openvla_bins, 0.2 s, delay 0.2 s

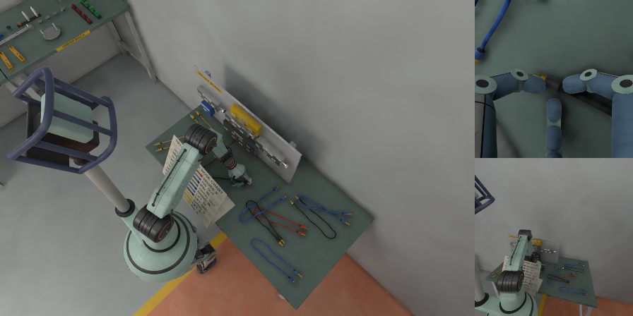R 48 136 1598, 50 64 58, -66 -15 73, 23, tips 0 -19 132, 17 10 133, -17 10 133. Base. Camera 2278, -2 -43 -90

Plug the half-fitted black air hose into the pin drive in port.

128 129 130 129 126 125 41 128 128 128 128 128 128 128 128 128 128 128 128
